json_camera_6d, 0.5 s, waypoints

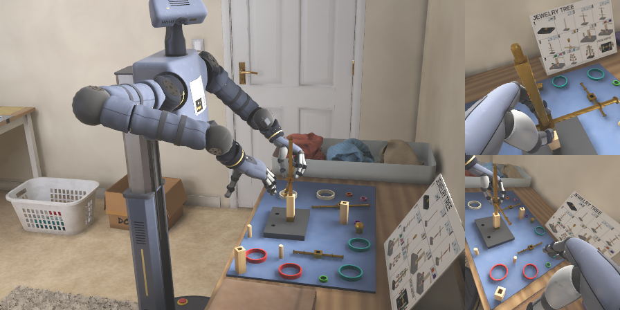R 43 95 1394, -7 80 60, 94 -15 32, 96, tips 15 -12 123, 21 106 124, 4 106 125, -13 107 122, -28 104 102. L 202 68 1757, -4 100 -7, -98 -3 19, 22, tips 14 -27 124, 24 -63 126, 6 -64 125, -10 -43 56, -22 -42 51. Base. Camera 892, -4 -94 -35
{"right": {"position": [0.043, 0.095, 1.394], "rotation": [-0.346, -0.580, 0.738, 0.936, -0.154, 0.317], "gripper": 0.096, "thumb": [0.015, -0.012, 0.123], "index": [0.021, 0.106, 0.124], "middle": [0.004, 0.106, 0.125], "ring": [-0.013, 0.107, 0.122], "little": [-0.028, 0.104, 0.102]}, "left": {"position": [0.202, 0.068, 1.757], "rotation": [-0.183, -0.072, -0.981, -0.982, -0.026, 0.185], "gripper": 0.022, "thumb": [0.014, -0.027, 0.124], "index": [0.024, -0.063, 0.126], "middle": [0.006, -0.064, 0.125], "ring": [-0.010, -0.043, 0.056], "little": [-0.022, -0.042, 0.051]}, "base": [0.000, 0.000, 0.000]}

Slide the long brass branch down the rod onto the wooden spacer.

{"right": {"position": [0.043, 0.095, 1.394], "rotation": [-0.345, -0.581, 0.738, 0.936, -0.152, 0.318], "gripper": 0.096, "thumb": [0.015, -0.012, 0.123], "index": [0.021, 0.106, 0.124], "middle": [0.004, 0.106, 0.125], "ring": [-0.013, 0.107, 0.122], "little": [-0.028, 0.104, 0.102]}, "left": {"position": [0.204, 0.121, 1.777], "rotation": [-0.182, -0.074, -0.981, -0.983, -0.025, 0.184], "gripper": 0.007, "thumb": [0.016, -0.038, 0.121], "index": [0.022, -0.055, 0.124], "middle": [0.006, -0.059, 0.123], "ring": [-0.010, -0.043, 0.056], "little": [-0.021, -0.042, 0.051]}, "base": [0.000, 0.000, 0.000]}
